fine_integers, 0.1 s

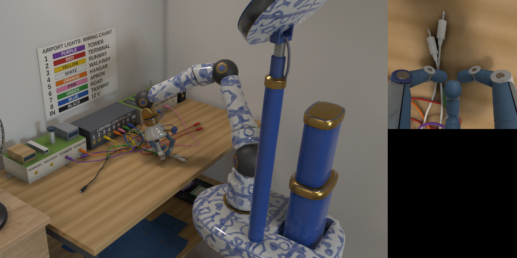R 452 -29 7, -30 -10 -95, 33 92 -20, 21, tips 0 -18 133, 15 9 133, 18 -10 95. Base. Camera -513 1217 960, 49 -74 -46, -82 -57 4
45215,-2907,708,-5217,-28041,2238,2091,0,-1783,13251,1465,869,13300,1793,-994,9546,0,0,0

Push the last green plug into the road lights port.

45222,-2905,484,-5217,-28040,2240,2079,0,-1790,13252,1459,861,13305,1734,-1053,9550,4,-2,0
